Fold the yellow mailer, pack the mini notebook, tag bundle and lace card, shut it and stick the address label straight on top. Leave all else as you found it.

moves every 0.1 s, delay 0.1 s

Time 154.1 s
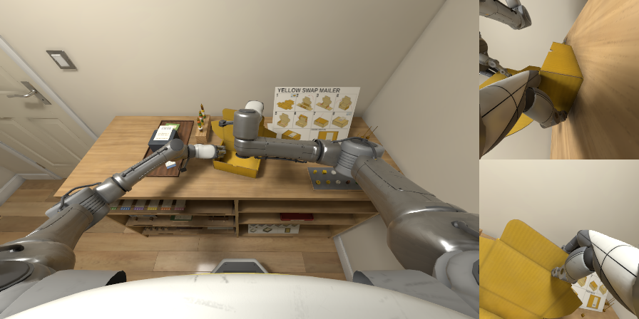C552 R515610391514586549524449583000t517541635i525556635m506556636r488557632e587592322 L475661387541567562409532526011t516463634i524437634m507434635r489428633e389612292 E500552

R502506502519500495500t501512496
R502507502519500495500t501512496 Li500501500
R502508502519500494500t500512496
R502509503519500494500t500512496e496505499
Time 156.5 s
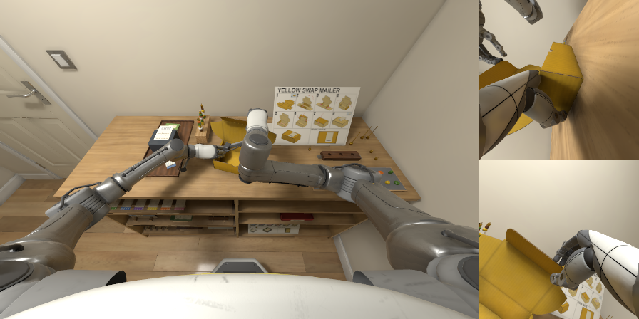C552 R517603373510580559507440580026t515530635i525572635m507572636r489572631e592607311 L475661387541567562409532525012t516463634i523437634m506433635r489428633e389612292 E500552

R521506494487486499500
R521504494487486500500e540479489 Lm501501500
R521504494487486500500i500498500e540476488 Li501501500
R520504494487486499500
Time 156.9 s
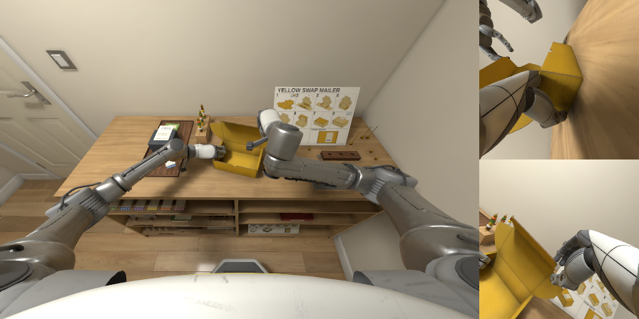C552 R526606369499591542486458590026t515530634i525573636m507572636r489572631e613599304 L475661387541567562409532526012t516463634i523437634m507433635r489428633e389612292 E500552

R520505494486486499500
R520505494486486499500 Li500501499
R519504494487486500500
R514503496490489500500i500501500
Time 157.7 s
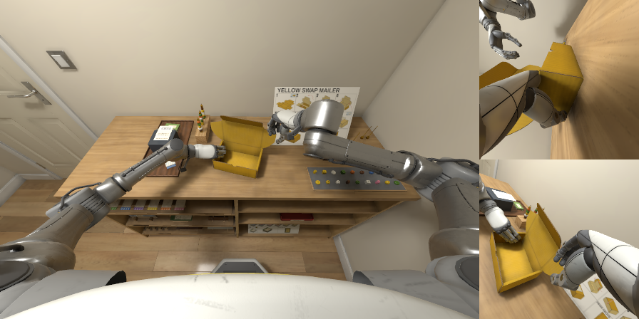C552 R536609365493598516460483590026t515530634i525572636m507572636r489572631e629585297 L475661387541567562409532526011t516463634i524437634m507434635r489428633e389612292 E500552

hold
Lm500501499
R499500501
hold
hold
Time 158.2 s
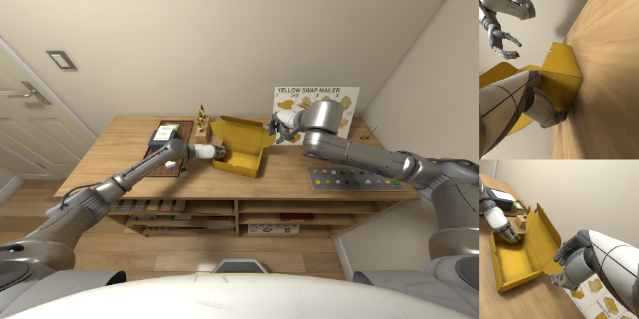C552 R536609365493598516460483590026t515530634i525572636m507572636r489572631e629585298 L475661387541567562409532526011t516463634i523437634m507434635r489428633e389612292 E500552

R501500499500499500500
R508503498500492500500 L502504499502500500500t499504500i500496500m500497500r500496500
R516505497499485500500 L502501499500500500500t499508500i501489501m500492500r500494499
R522506497499481499500 L503500499t498511500i501487501m500489500r500494499
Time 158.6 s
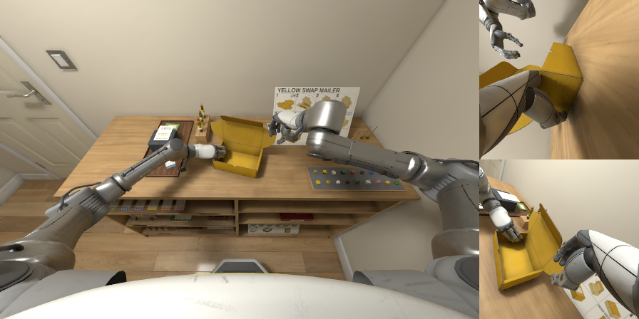C552 R538610364492599515453483587026t515530634i525572636m507572636r489572631e631584296 L475661386541568561409532526015t516465634i523435634m507432635r489425633e389611292 E500552

R522506496499480499500 L503499499m500492500r500497499
R521506495499481500500 L501498498m500497500r500500499
R520505495499481500500 L500497498t500502500
R520505495500481500500 L500493499
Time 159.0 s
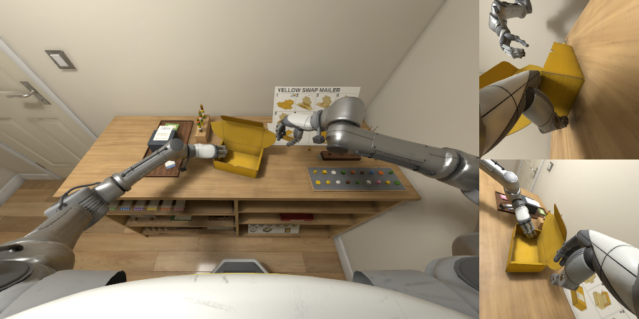C552 R548613362489599510428485567026t515530634i525572636m507572636r489572631e642570286 L475661386541567562409532526035t514475634i524424635m507423635r489422632e388611291 E500552

R520505496500481499500 L500487499500501501500
R520506496499481499500 L499471499494503503500
R518505496499482499500 L495458499488504505500
R511502497499489500500 L482460499486500505500e481460518
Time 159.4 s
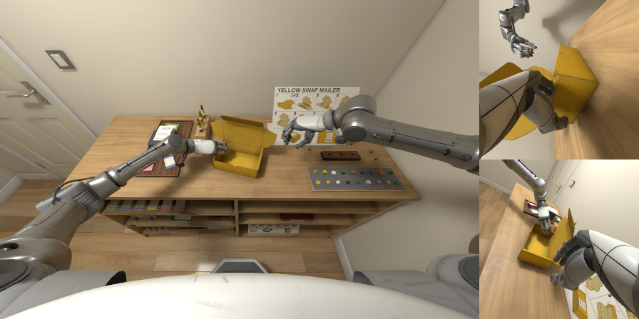C552 R555616361488599507413486548026t515530634i525572636m507572636r489572631e644561284 L475652386540572557409531526036t514475634i524424635m507423635r489422631e386607294 E500552

L467471498487495504500e477465506
L456480497488491502500
R499499498 L451486497488489501500
L449489498488489501500
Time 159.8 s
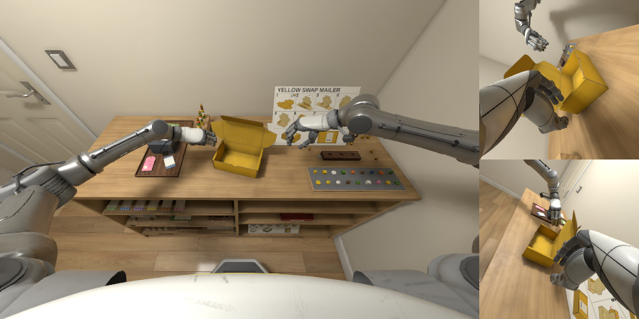C552 R557616360487599506411486542026t515530634i525572636m507572636r489572631e645559283 L460641385532583545405530512036t514475634i524424635m507423635r489422631e376592296 E500552

L450489499489489501500
L451490499489489501500e483478490
L450490498489489501500
L449489498489489502500
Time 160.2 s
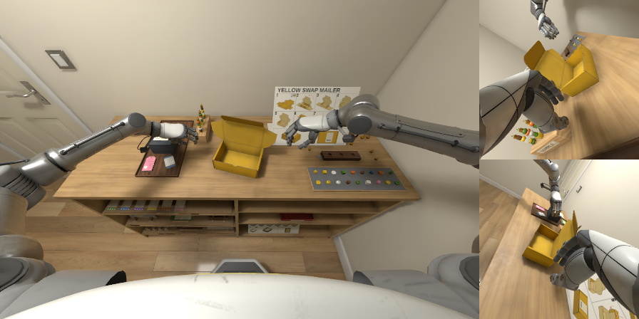C552 R557616360487599506411486543026t515530634i525572636m507572636r489572631e645559283 L439638384524590535405529492036t514475634i524424635m507423635r489422631e367583290 E500552

L450489498489489502500
L450489498489489501500
L450490498489489501500e491481494
L450490499489488502500
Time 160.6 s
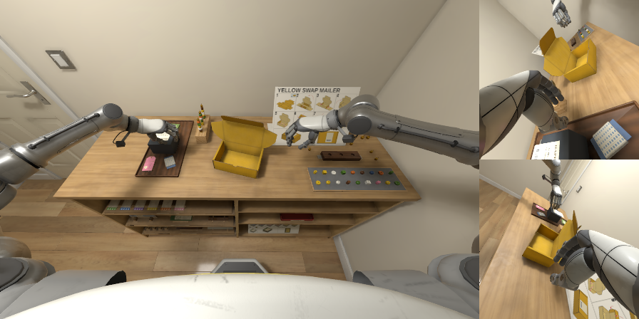C552 R557616360487599506411486543026t515530634i525572636m507572636r489572631e645559283 L414633383517596522408524469036t514475634i524424635m507423635r489422631e360573285 E500552

L450489499489489502500
L450489498489489502500
L455491498490490502500
L472494499493493501500
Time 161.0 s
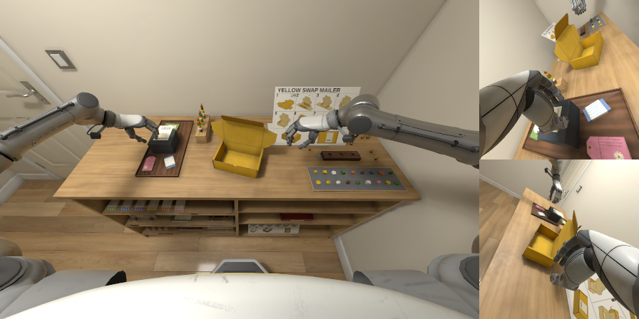C552 R557616360487599506411486543026t515530634i525572636m507572636r489572631e645559283 L393629383513599509414515452036t514475634i524424635m507423635r489422631e358566283 E500552

L491497499
hold
hold
hold
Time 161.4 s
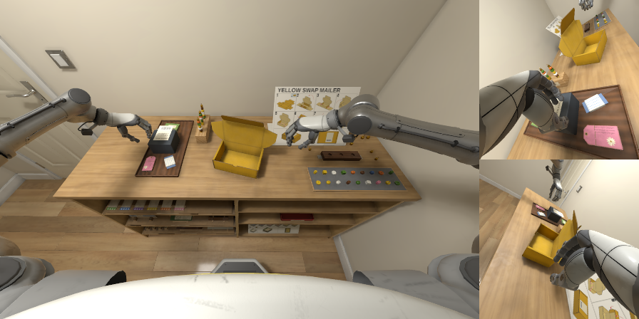C552 R557616360487599506411486543026t515530634i525572636m507572636r489572631e645559283 L391629383512599507415514449036t514475634i524424635m507423635r489422631e358566283 E500552

hold
R500499498
R500499497
hold
R501499499
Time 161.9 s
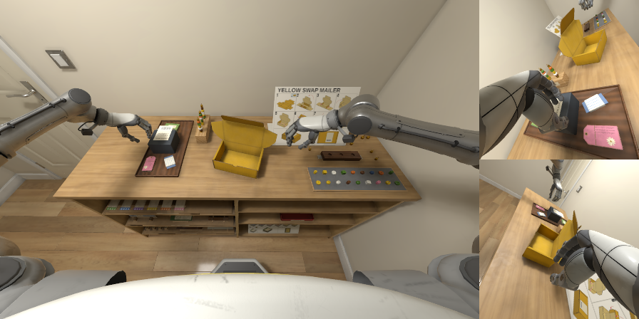C552 R557616360487599506411486543026t515530634i525572636m507572636r489572631e645559283 L391629383512599507415514449036t514475634i524424635m507423635r489422631e358566283 E500552

hold
B500501500
B503507494
B507518484
B512531472
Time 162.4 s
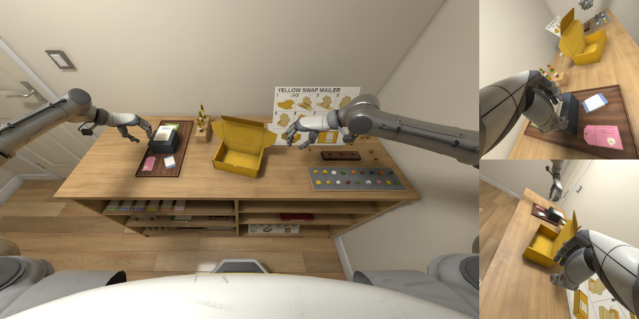C552 R557616360487599506411486543026t515530634i525572636m507572636r489572631e643559283 L391628383512599507415514449036t514475634i524424635m507423635r489422631e356566286 E500552

B517542463
L496502500 B522551455
B524556451
B524558449
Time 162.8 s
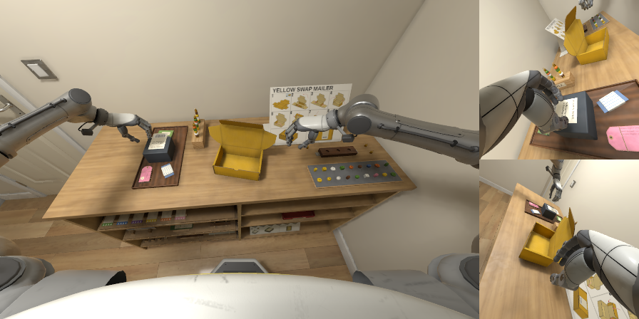C552 R557616360487599506411486543026t515530634i525572636m507572636r489572631e643559283 L391629383512599507415514449036t514475634i524424635m507423635r489422631e356566288 E500552

B524557449
B522552453
B519545459
B515536468
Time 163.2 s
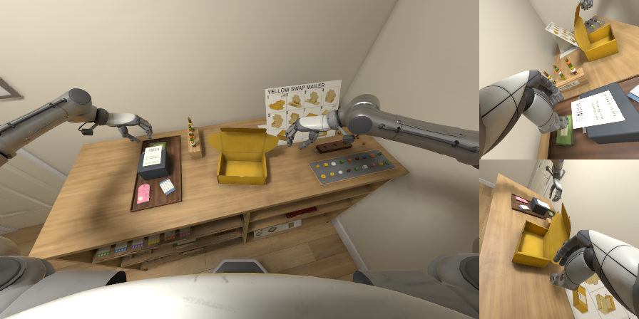C552 R558616360488599506411486543026t515530634i525572636m507572636r489572631e645559282 L391629382512599507415514449036t514475634i524424635m507423635r489422631e357566286 E500552

B510524478
B504511490
hold
hold
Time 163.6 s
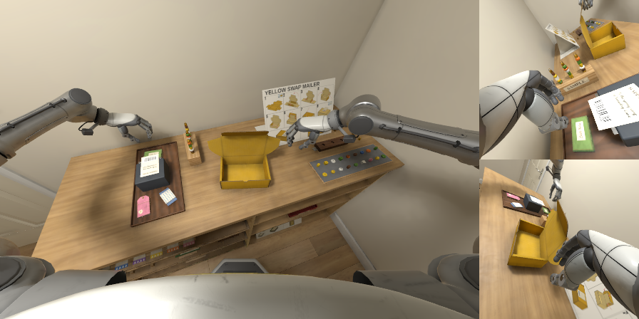C552 R558616359488599506411487543026t515530634i525572636m507572636r489572631e647558282 L392629382512599506415514449036t514475634i524424635m507423635r489422631e359565282 E500552

R501499498
hold
hold
hold
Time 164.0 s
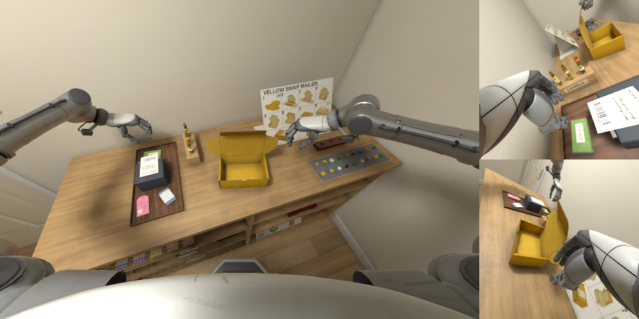C552 R557616360487599506411486543026t515530634i525572636m507572636r489572631e645559283 L391629383512599507415514449036t514475634i524424635m507423635r489422631e357566284 E500552

hold
hold
hold
hold
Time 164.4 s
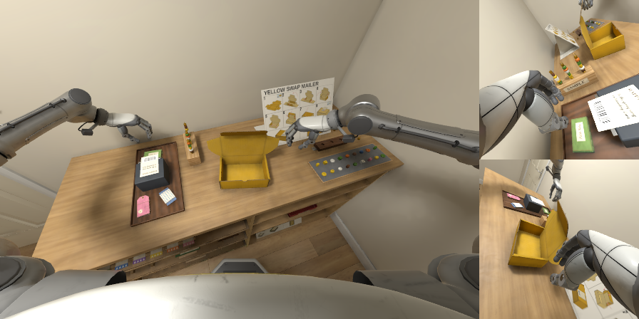C552 R557616360487599506411486543026t515530634i525572636m507572636r489572631e645558283 L391629382512599507415514449036t514475634i524424635m507423635r489422631e358566283 E500552

E507500
E530500
E560500
E586500
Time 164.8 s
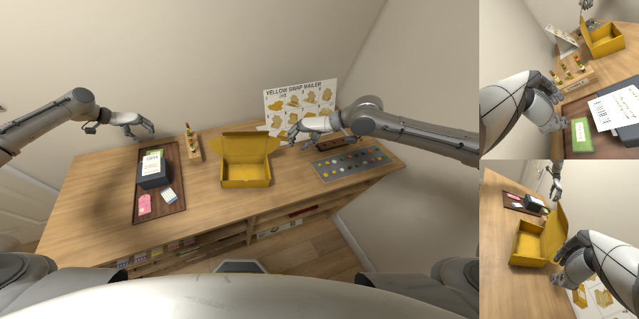C552 R561616358488599506412486545026t515530634i525572636m507572636r489572631e647559278 L396629386512599506413514452036t514475634i524424635m507423635r489422631e359566288 E502552

E592500
E575500
hold
hold
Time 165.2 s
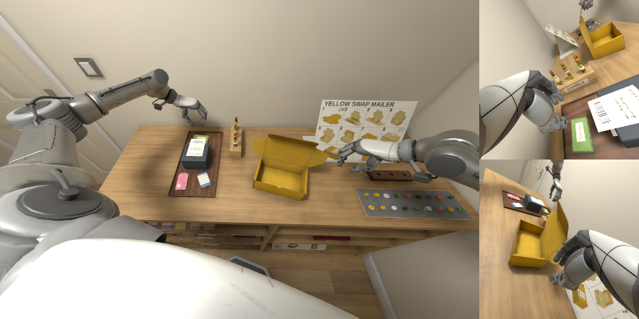C552 R604616326491599510435486575026t515530634i525572636m507572636r489572631e654559221 L461629414514599501402514488036t514475634i524424635m507423635r489422631e390566337 E524552

hold
hold
hold
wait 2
L500502499501501500500t499504500i500495500m500496500r500496500
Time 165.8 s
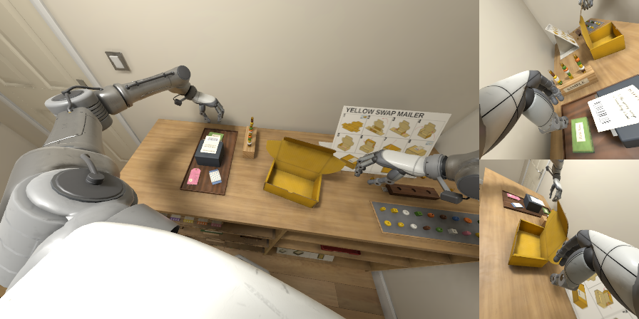C552 R608616322491599511439486578026t515530634i525572636m507572636r489572631e653559214 L469629415514599501401514492036t514475634i524424635m507423635r489422631e395566341 E526552

L499504499501503501500t499508500i500492500m500492500r500493500
L499505500501503501500t498511500i500490500m500490500r500490500
L499505500502503501500t498511500i500490500m500489500r500489500
L499506499502503501500t498511500i500489500m500489500r500489500
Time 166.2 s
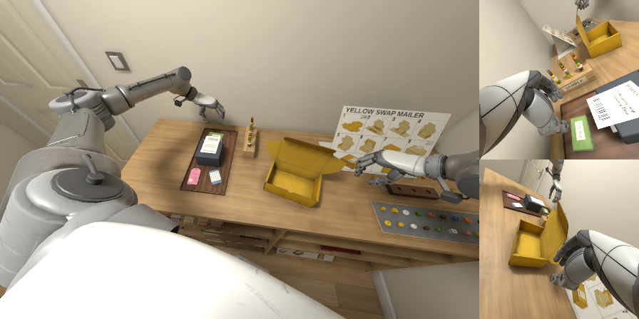C552 R608616322491599511439486578026t515530634i525572636m507572636r489572631e653559214 L468631416513599502401513496054t513484634i524414635m507414635r489413632e396567342 E526552

L499506499502504501500t498511500i500489500m500489500r500489500
L499505500501504501500t498511500i500489500m500489500r500490500
L499505500501503501500t498511500i500489500m500490500r500490500
L499505500502503501500t498510500i500489500m500490500r500490500
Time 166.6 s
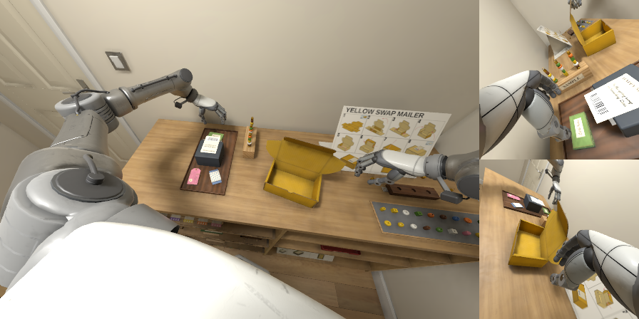C552 R608616322491599511439486578026t515530634i525572636m507572636r489572631e653559214 L468634416512599503401512502082t511498634i525400635m507400635r489399632e397569342 E526552

L499506499502503501500t498510499m500490500r500490500
L499505499501503501500i500496500m500492500r500492500
L499506499501503501500i500497499
L499505500502503501500i500497500
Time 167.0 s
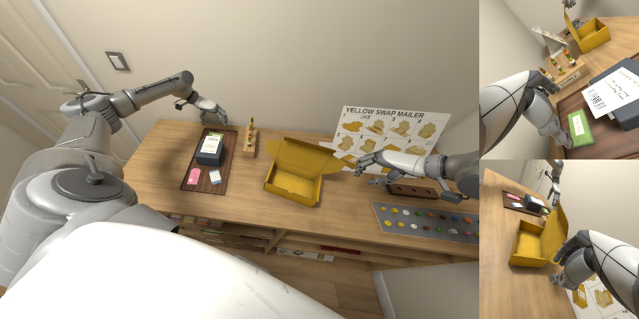C552 R608616322491599511439486578026t515530634i525572636m507572636r489572631e653559214 L467637417511599505401510507104t509510633i525389635m507387635r489387632e399571343 E526552

L499506500502503502500
L499505500502503502500
L499505500502504501500
L499505499501504501500
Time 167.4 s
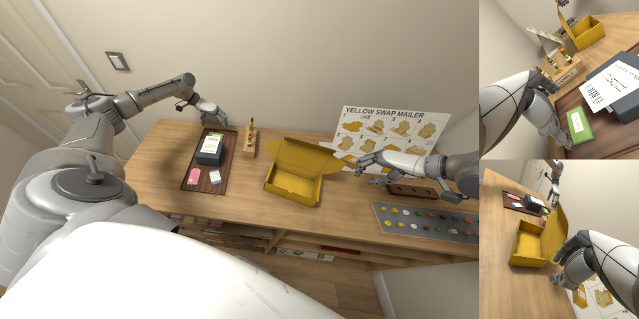C552 R608616322491599511439486578026t515530634i525572636m507572636r489572631e653559214 L467640417509599507401508512104t509510633i525387635m507387635r489386632e400572344 E526552

L499506499501503501500
L499506500502503501500
L499505500502503501500
L499505499501503501500
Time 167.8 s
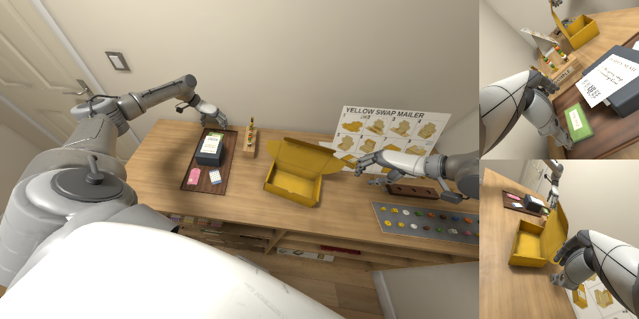C552 R608616322491599511439486578026t515530634i525572636m507572636r489572631e653559214 L466643418508599509402506517104t509510633i525387635m507387635r489386632e402574344 E526552

L499505499501503501500
L499505500502503501500
L499505500502503501500
L499505499501503501500
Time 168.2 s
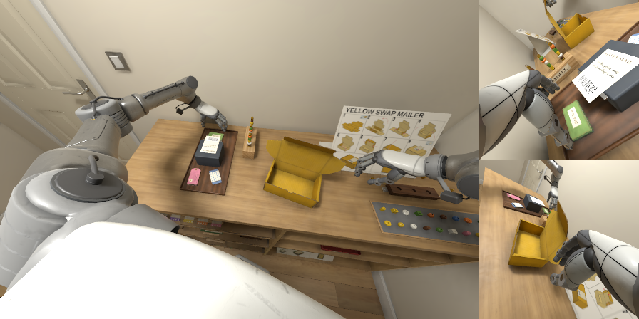C552 R608616322491599511439486578026t515530634i525572636m507572636r489572631e653559214 L466645418507599510402505521104t509510633i525387635m507387635r489386632e404575345 E526552

L499505499501503501500
hold
hold
hold
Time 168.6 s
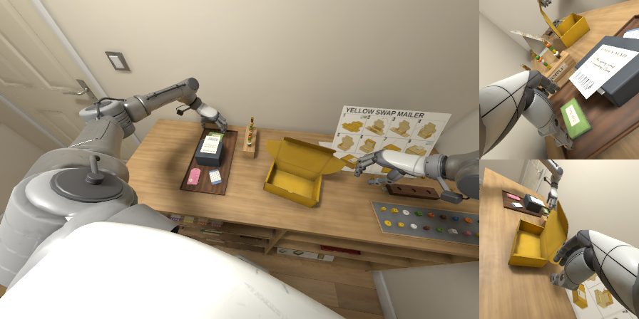C552 R608616322491599511439486578026t515530634i525572636m507572636r489572631e653558214 L466647418506599511403504524104t509510633i525387635m507387635r489386632e405576345 E526552

hold
L500518499
L500537499e517518503
L500539499
L500527500
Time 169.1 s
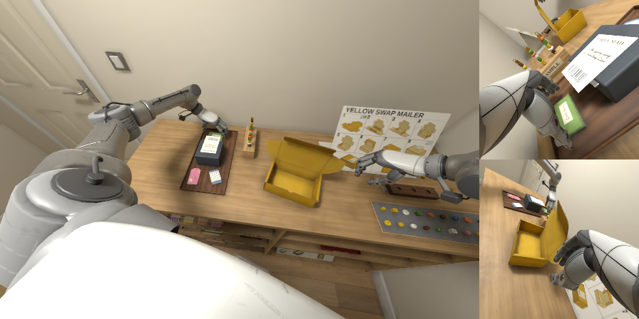C552 R608616322491599511439486578026t515530634i525572636m507572636r489572631e653558214 L466658418507599510403504524104t509510633i525387635m507387635r489386632e409581346 E526552

L500514498
hold
L499498498
Lt501495501i500504501m499502500r500502500
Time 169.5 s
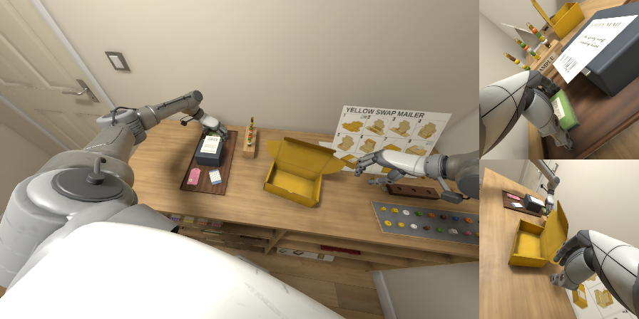C552 R608616322491599511439486578026t515530634i525572636m507572636r489572631e653558214 L466662418506599511403504524104t509510633i525387635m507387635r489386632e410583345 E526552

Lt501492501i500508501m499505500r500505500
Lm500505500
Lt501495500i500504500m500505500r500503499
Lt501495500i500504500m500505500r500504500
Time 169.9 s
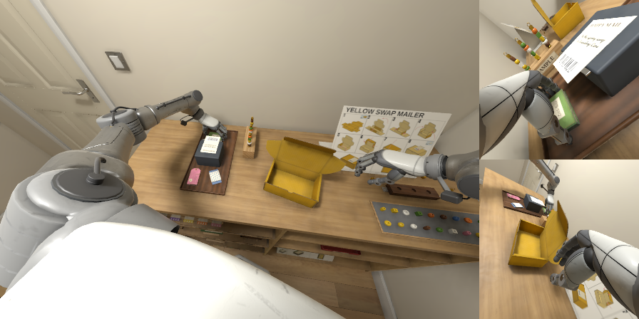C552 R608616322491599511439486578026t515530634i525572636m507572636r489572631e653558214 L465662418506599511403503524094t510504634i525395636m506392635r489391632e410583345 E526552

Lt501494500i500504500m500505500r500504500
Lt501494500i500504499m500505500r500505500
Lt500498500i500499499m500505500r500504500
Li500499500m500505500r500504500
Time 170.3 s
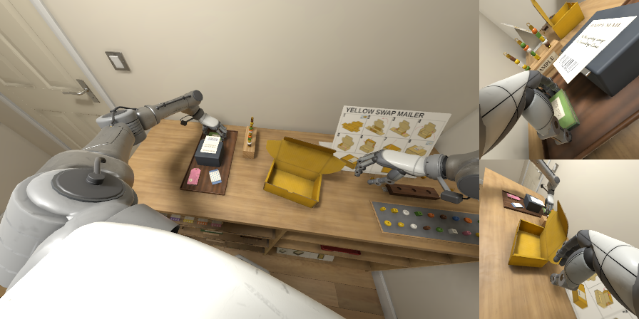C552 R608616322491599511439486578026t515530634i525572636m507572636r489572631e653558214 L465662418506599511403503524087t510501633i525398635m506398635r489397631e410583346 E526552

Lt500493501i500504501m500501500r500506500
Lt501487501i500508501m500502500r500506500
Lt501481501i500510501m500503500r500501500
Lt501480501m500504500r500501500
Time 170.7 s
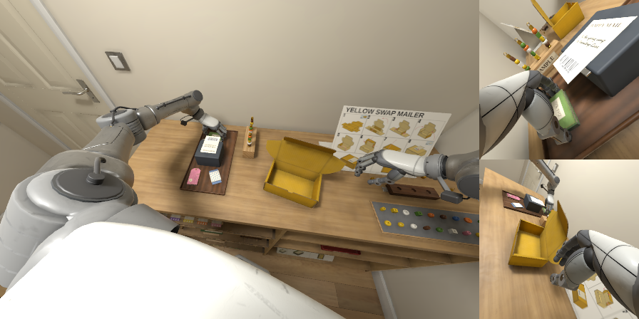C552 R608616322491599511439486578026t515530634i525572636m507572636r489572631e653558214 L465662418506599511403503524086t510501633i525400635m506399635r489400631e410583346 E526552

Lt501481501r500502500
Lt501482501
Lt501482500
Lt501482500
Lt501482500
Lt501482501
Lt501482501
Lt501482501
Lt501482500
Lt501482500
Lt501482500
Lt501482501
L500496499t501482501
L500477499t501482501i499509501
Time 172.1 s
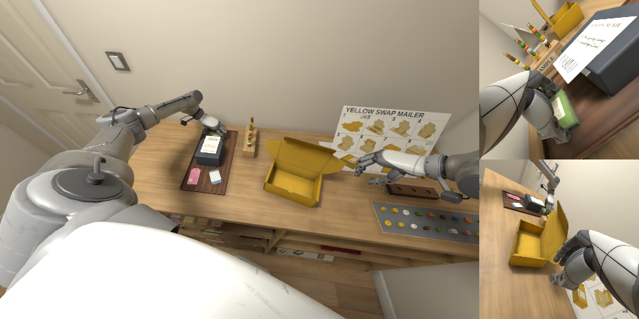C552 R608616322491599511439486578026t515530634i525572636m507572636r489572631e653558214 L465662418506599511403503524085t510500633i525399635m506399635r489399631e410583346 E526552

L500455499t501483501
L500442499t501483500
L500442498t501483500m500505500e488470502
L500442498t501483500
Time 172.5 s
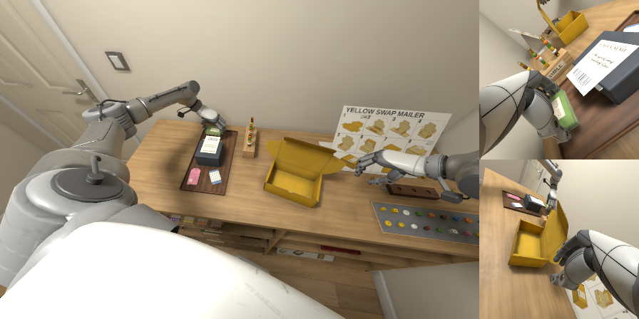C552 R608616322491599511439486578026t515530634i525572636m507572636r489572631e653558214 L465647418506599511403503524084t510499634i525399636m506398635r489399631e405576345 E526552

L501443498t501483500
L504446495t501483501
L509450489500501500500t500483501
L519467475t500483501e491483497
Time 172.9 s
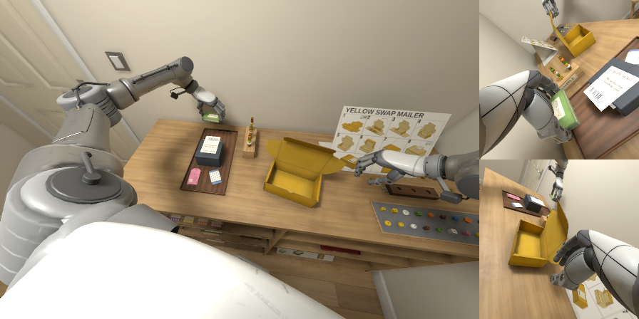C552 R608616322491599511439486578026t515530634i525572636m507572636r489572631e653559214 L466623418506599511403503524084t510499633i525399636m506398635r489399631e399564345 E526552

L529485463500502500500t500483500e490490494
L534496456t500483500e492495495
L536499456499502499500t500483500
L536500456t500483500
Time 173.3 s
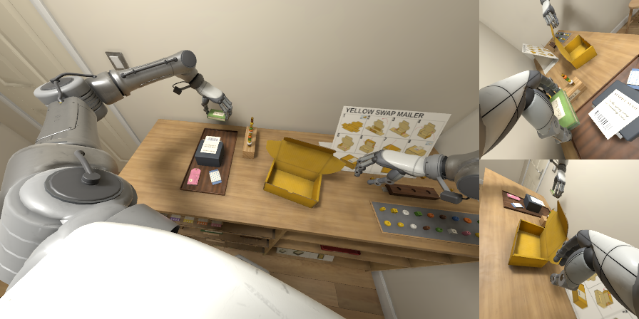C552 R608616322491599511439486578026t515530634i525572636m507572636r489572631e653559214 L477615405506599512403502526084t510499634i525399636m506398635r489399631e394558342 E526552

L536500456500502499500t500483500
L536500455500502499500t500483500
L536500455t500483501
L536501456499502499500t500483501
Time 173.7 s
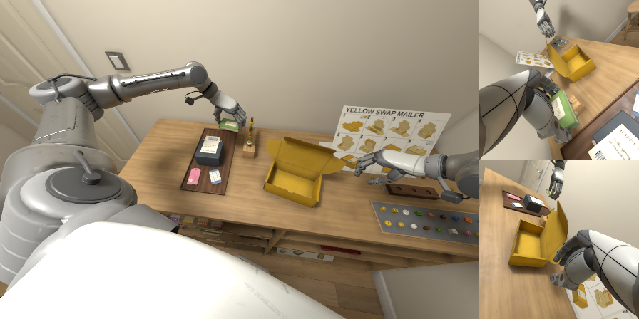C552 R608616322491599511439486578026t515530634i525572636m507572636r489572631e653558214 L492615386506599511404503528084t510499633i525399636m506398635r489399631e393558342 E526552

L536504457t500483501e515510509
L536512460t500483500
L536519463t500483500
L536523464t500483500
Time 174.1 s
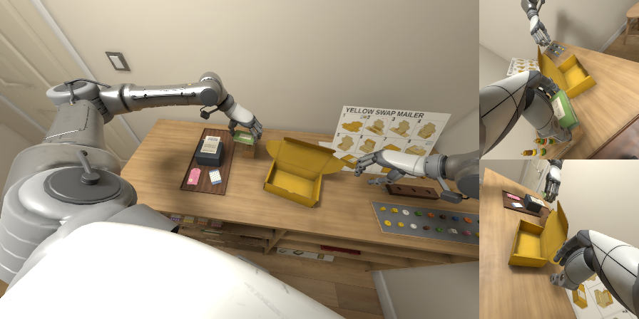C552 R608616322491599511439486578026t515530634i525572636m507572636r489572631e653559214 L508617369507599511405503530084t510499634i525399636m506398635r489399631e398563345 E526552

L536524465t500483500
L537524465t500483500
L538523466t500483500
L541518468t500483501
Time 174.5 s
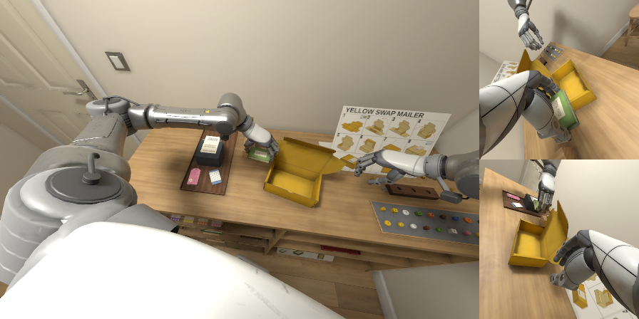C552 R608616322491599511439486578026t515530634i525572636m507572636r489572631e653559214 L525629352507599510405503530084t510499633i525399636m506398635r489399631e413580348 E526552

L544513470t500483501
L547511474t500483501
L547513480t500483500
L541523486t500483500
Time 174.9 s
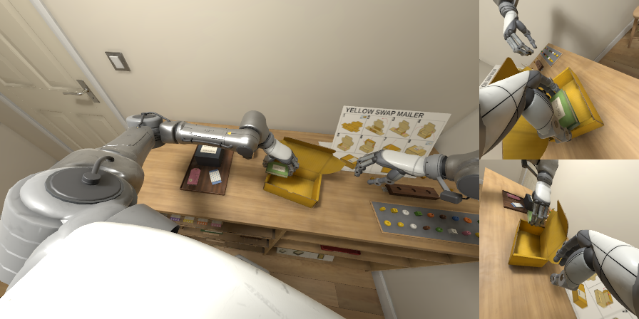C552 R607616322491599511439486578026t515530634i525572636m507572636r489572631e653559214 L545636341507599510405503530084t510499634i525399636m506398635r489399631e433593349 E526552

L531535491t500483500
L516545497t500483500
L504548501t500483500
L498542502t500483500
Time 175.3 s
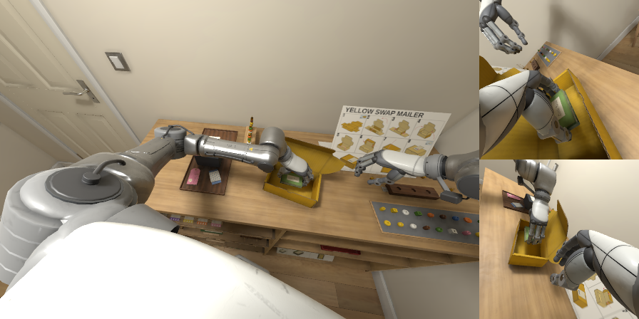C552 R607616322491599511439486578026t515530634i525572636m507572636r489572631e652559214 L556649338506599510405503530084t510499633i525399636m506398635r489399631e441601346 E526552

L497531503t500487501i499507500m500503500
L498516501t500496500i500502500m500501500r500501500
L499504501501500500500t500501500i500499500m500499500r500499500
hold
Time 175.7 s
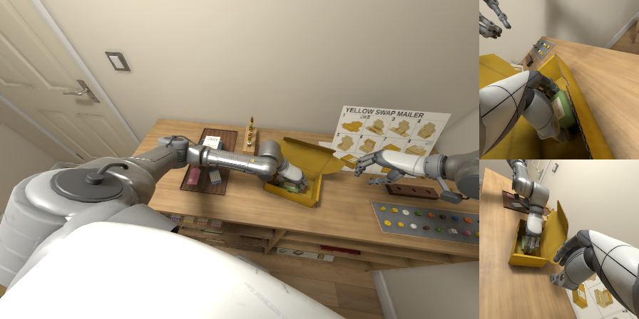C552 R607616322491599511439486578026t515530634i525572636m507572636r489572631e653559214 L556662338507599510405504530085t510500633i525399635m506398635r489399631e442607342 E526552

Lt500501500i500499500m500499500r500499500
Lm500499500r500499500
Lt500503500i500497500m500497500r500497500
Lt499507500i500494500m500494500r500493500
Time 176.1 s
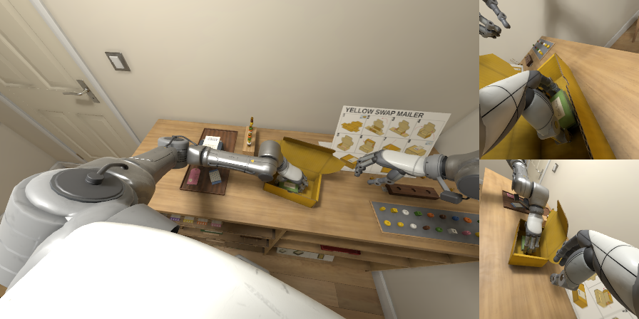C552 R607616322491599511439486578026t515530634i525572636m507572636r489572631e652559214 L556662339507599511405503530088t510501633i525397635m506397635r489398631e442607342 E526552

Lt499507500i500493500m500493500r500492500
Li500496500
Lm500498500
hold
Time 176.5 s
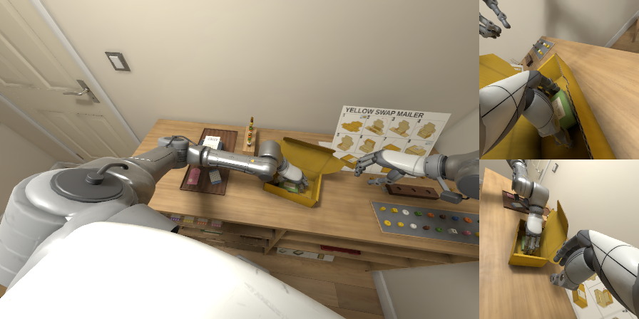C552 R607616322491599511439486578026t515530634i525572636m507572636r489572631e653559214 L556662339507599511405503530104t509509633i525389635m507389635r489389631e442607342 E526552

Lt500499500
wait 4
L498499500
hold
hold
hold
L498476499t501495500i500504500m500503500r500504500
